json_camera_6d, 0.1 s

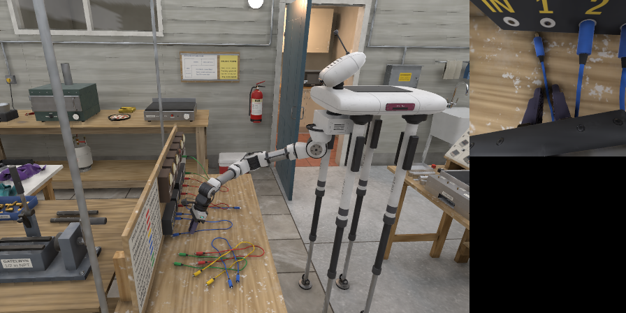R -214 364 1424, -36 91 20, -37 -33 87, 16. Base. Camera 889, 1 -93 -37
{"arm": {"position": [-0.214, 0.364, 1.424], "rotation": [-0.856, -0.243, -0.456, -0.368, -0.332, 0.868], "gripper": 0.016}, "base": [0.000, 0.000, 0.000]}

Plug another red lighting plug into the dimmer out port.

{"arm": {"position": [-0.214, 0.367, 1.425], "rotation": [-0.859, -0.245, -0.450, -0.361, -0.333, 0.871], "gripper": 0.000}, "base": [0.000, 0.000, 0.000]}
